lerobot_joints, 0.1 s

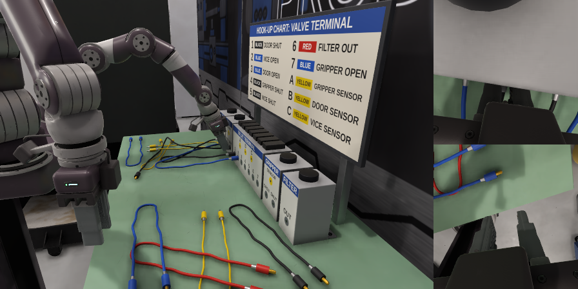R joints 52 6 22 117 0 35 -42, 248 -432 165, 0 0 -100, -18 -98 0, 30. L joints -3 56 6 78 -3 19 4, 629 166 49, 36 0 -93, -2 -100 -1, 15. Torso joints 735. Base. Camera 345 -841 448, 23 91 -35, 97 -25 -1
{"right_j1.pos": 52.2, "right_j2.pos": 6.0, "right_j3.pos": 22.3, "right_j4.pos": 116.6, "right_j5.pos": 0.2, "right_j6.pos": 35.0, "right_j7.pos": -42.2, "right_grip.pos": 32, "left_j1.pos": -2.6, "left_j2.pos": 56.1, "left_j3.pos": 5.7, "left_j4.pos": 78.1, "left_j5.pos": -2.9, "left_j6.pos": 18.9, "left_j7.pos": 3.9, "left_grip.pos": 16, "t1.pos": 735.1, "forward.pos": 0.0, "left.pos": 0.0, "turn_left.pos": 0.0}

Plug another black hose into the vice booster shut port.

{"right_j1.pos": 52.1, "right_j2.pos": 6.1, "right_j3.pos": 22.2, "right_j4.pos": 116.5, "right_j5.pos": 0.2, "right_j6.pos": 35.0, "right_j7.pos": -42.0, "right_grip.pos": 32, "left_j1.pos": -2.6, "left_j2.pos": 56.7, "left_j3.pos": 5.5, "left_j4.pos": 77.2, "left_j5.pos": -3.1, "left_j6.pos": 18.4, "left_j7.pos": 4.1, "left_grip.pos": 0, "t1.pos": 735.0, "forward.pos": 0.2, "left.pos": 0.0, "turn_left.pos": 0.0}
